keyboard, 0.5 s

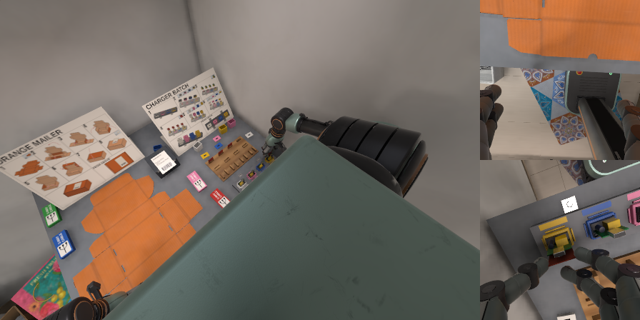R 152 734 477, -6 100 2, -88 -4 -47, 20, tips 0 -21 146, 12 24 147, -12 8 146. L -333 675 -110, 0 100 0, 72 0 69, 126, tips 0 75 145, 12 -74 147, -12 -74 147. Base. Camera 816, 0 86 50, 100 0 0

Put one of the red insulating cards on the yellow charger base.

R> a1 f7 x2
